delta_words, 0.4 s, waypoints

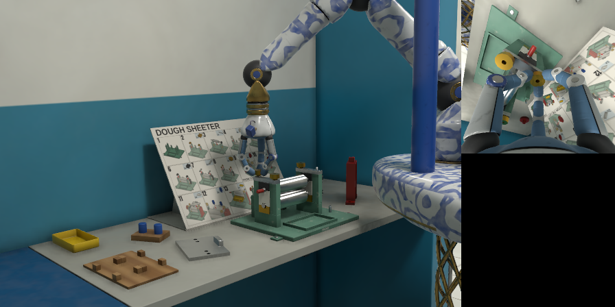R 66 254 1358, -1 100 0, -71 -1 70, 17, tips 0 -18 145, 15 7 145, -13 8 145. Base. Camera 407, 0 15 99, 100 3 0

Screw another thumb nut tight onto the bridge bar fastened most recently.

R right 2 cw 53 open 1t500529481i469479474m527478476 B500500500
